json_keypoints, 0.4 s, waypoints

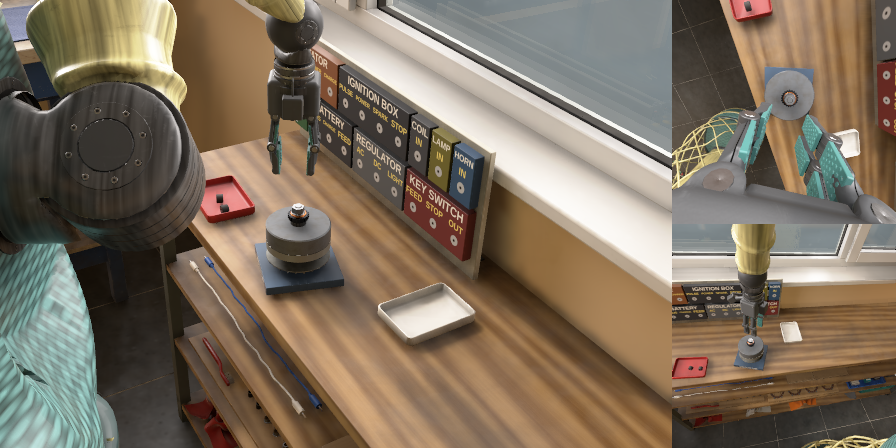R 631 -351 242, 1 1 -100, -3 -100 -1, 43. Base. Camera -564 -397 898, 84 -2 -55, -1 -100 2
{"arm": {"points": [629.1, -351.7, 361.7, 631.7, -319.4, 241.9, 629.9, -382.4, 241.5]}, "base": [0.0, 0.0, 0.000]}

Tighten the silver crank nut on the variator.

{"arm": {"points": [614.8, -347.1, 368.3, 616.9, -306.1, 248.6, 614.7, -386.1, 247.9]}}
